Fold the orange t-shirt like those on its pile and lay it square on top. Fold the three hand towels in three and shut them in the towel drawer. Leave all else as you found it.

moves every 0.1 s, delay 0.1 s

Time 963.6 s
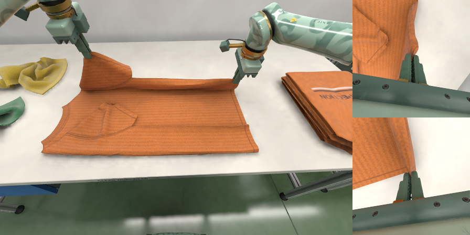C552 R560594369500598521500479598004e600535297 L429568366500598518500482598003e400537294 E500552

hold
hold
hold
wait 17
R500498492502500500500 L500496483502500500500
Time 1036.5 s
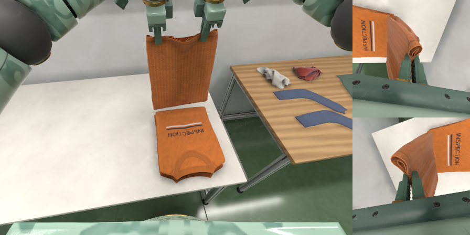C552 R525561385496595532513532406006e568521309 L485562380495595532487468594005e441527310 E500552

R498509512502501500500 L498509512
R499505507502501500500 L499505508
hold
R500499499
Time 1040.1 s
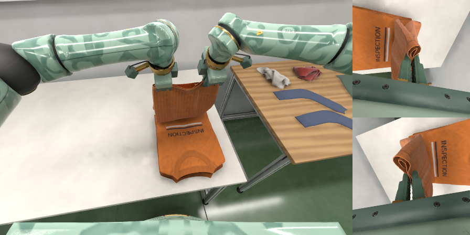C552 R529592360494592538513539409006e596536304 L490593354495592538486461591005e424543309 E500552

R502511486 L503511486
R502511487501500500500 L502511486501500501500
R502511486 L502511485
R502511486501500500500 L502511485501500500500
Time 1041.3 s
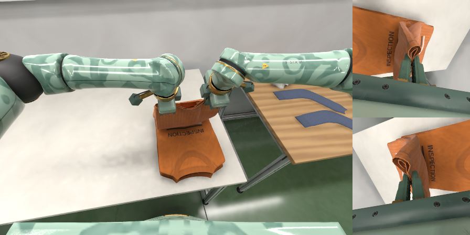C552 R531602349493591540515540410006e601541302 L492603343494591540485460590005e424546309 E500552

hold
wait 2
R500499500 L500499500
R500499501 L500499501 B499500500
R499500503 L500500503 B497499500
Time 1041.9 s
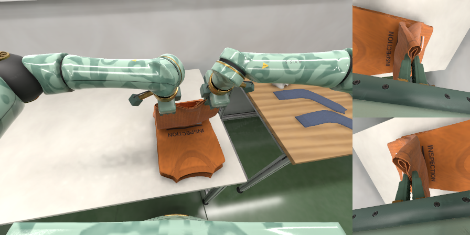C552 R531602349493591540515540410006e601541302 L491603343493591540485459590005e424546308 E500552

R499500504 L499500504 B496499500
R499499504 L499499504 B495499500
R498499506 L498499506 B493498501
R498499508 L498499508 B492498501
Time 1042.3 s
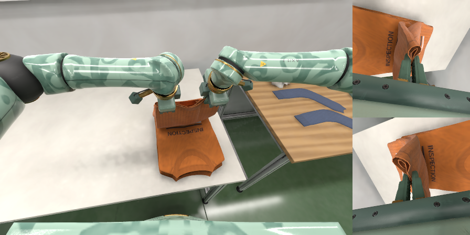C552 R530602351494592540515540410006e600541302 L491603345493591540485460590005e424547308 E500552

R498499508 L499499508 B491498500
R498499509 L498499509 B490497500
R498499510501501500500 L498499510501501500500 B490497501
R497499511 L498499511 B489497501
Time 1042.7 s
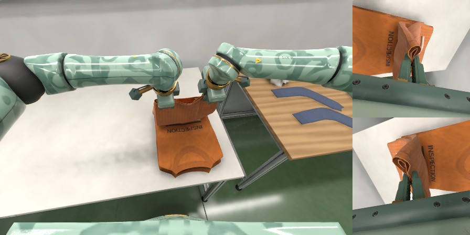C552 R530602356494591540515541410006e598541304 L490603349494591540485459590005e424547309 E500552

R496499512 L497499513 B487497501
R497499513 L497499513 B486496501
R497499513 L497499513 B486496501
R497499514 L497499514 B485496501
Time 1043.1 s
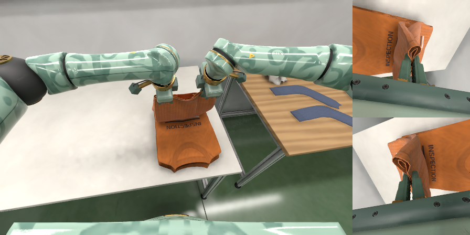C552 R528602361494591540515540410006e594542305 L489603355494591540486459590005e424548309 E500552

R497499515 L496499515 B485496500
R496500515 L496499516 B484496501
R497499515 L497499516 B484496501
R496499516 L497499516 B484496501
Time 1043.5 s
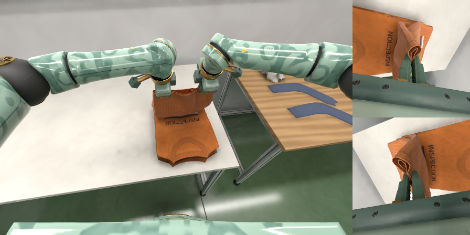C552 R527602368494591540515540410006e590543307 L487603362494591540486459590005e426549309 E500552

R496499517 L497499516 B483495501
R496499517 L496499517 B483495501
R497498516501501501500 L497499516 B484496501
R496499516 L497499516500501500500 B483496501
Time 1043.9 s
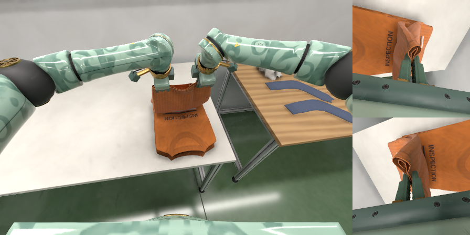C552 R525602375494591540514540410006e584543309 L486603369494591540486459590005e428550309 E500552

R496500516 L496500517 B483495501
R496499516 L496499516 B484495501
R497499516 L497499515 B484496501
R497499516 L497499515 B484496501
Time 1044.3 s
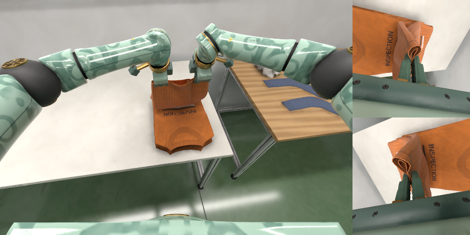C552 R524602382494591540514540410006e578544310 L484603376494592540486460591005e431550309 E500552

R496499514 L497499515 B485496501
R497499513 L497499514 B486496500
R498500513 L497500513 B486497500
R497499513 L498500513 B487497501
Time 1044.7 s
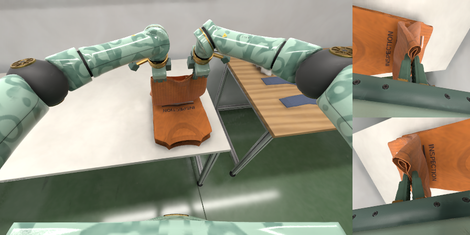C552 R522602388494591540514540410006e572545311 L483603383494592540486460591005e434550310 E500552

R496498511 L497499511 B488497501
R497499511 L497499511 B489497501
R498499510 L499499510 B490497500
R498499509 L499499509 B491497500
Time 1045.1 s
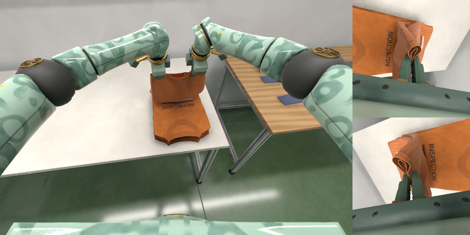C552 R521602393494591540514540410006e565546312 L482603388494592540487460591005e439550310 E500552

R499499508 L499499508 B492498501
R499499507 L498499507 B493498501
R498499505 L498499505 B494498500
R499500504 L499499504 B495499500
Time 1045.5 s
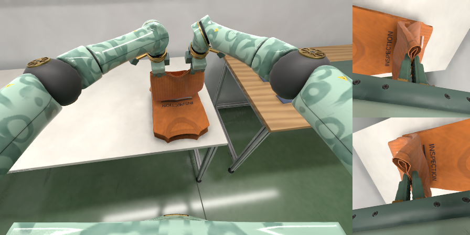C552 R521602396494591540514540410006e560546311 L481603391494591540486460590005e442550310 E500552

R499500503 L500499503 B496499500
R499499502
hold
hold
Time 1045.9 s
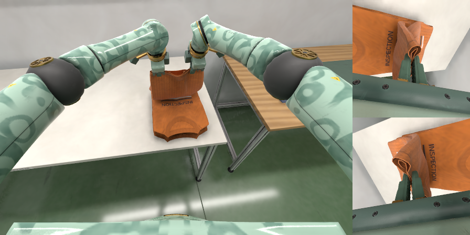C552 R520602397494591540514541410006e557546311 L481603392494591540486459590005e442550310 E500552

hold
hold
hold
R501503492 L501503492
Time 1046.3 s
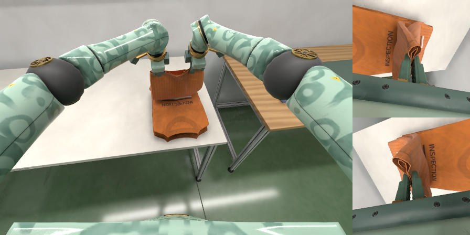C552 R520602397494591540514541410006e558546311 L481603392494591540486459590005e442550310 E500552

R503507486 L502507485
R504509482 L503509482501500500500
R504509481501500500500 L503508483
R503509481 L503508483
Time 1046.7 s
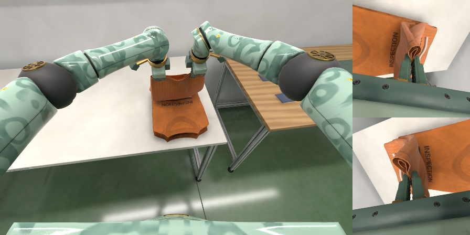C552 R522606391494591541514542410006e569547311 L482607385494591541486458590005e436552310 E500552

R503509482 L503509482500501500500
R503508483 L502509482
R503508482500501500500 L503508483
R503508482 L503508483501500500500
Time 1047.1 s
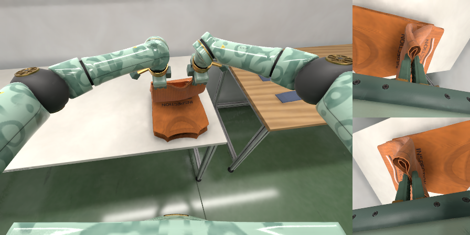C552 R523610383494591542513542410006e577549310 L483611378494591541487458590005e431555309 E500552

R503509483 L503509483
R502511484501500501500 L502511483
R502512485 L502511485
R503512485501500500500 L502512485501500501500
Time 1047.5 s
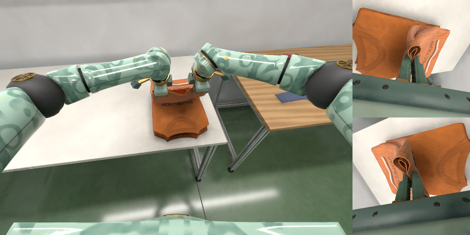C552 R524614377494590543512543411006e582551308 L485615371494591542487458590005e428558308 E500552

R502512485 L502512486
R502512486501500500500 L501512486501500500500
R501512486 L501512486501500500500
R502512485501500500500 L502512485501500500500
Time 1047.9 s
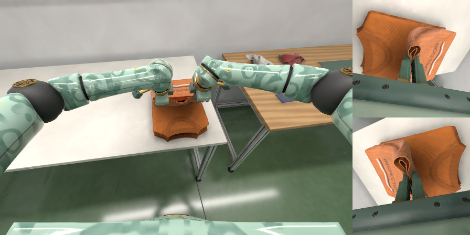C552 R525620371494590544513544411006e586554307 L485621365494590543487456589005e426561306 E500552

R502513485501500500500 L503512485
R502513486 L502512485501500500500
R502512486501500500500 L501513486
R502512487 L501512488501500500500
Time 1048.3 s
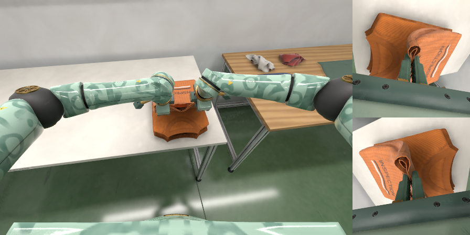C552 R526625365494589545513545412006e589557305 L486626359494589544487455588005e425564305 E500552

R502512488501500500500 L502512489e500503499
R502513489 L502513488501500500500e500503499
R501513489 L502512489e500507497
R501512490501500501500 L501512489
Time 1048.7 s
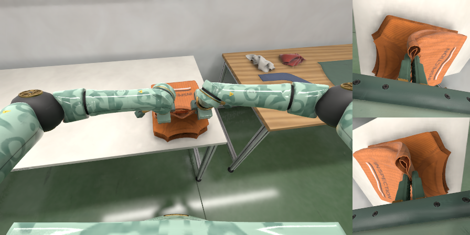C552 R526631360494589545513546412006e591560304 L487632355494589545487454588005e425567304 E500552

R501512489 L501512490501500500500
R502513489501500500500 L501513489
R502511490 L502511490
R501507493 L501507493
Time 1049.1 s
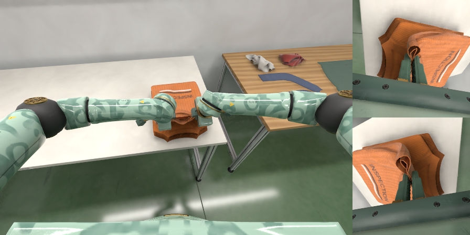C552 R527637356493588546513547413006e592564302 L487638351494589546487454588005e425570303 E500552

hold
hold
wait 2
R500500499 L500500499501500500500
R501503498501500500500 L500504497
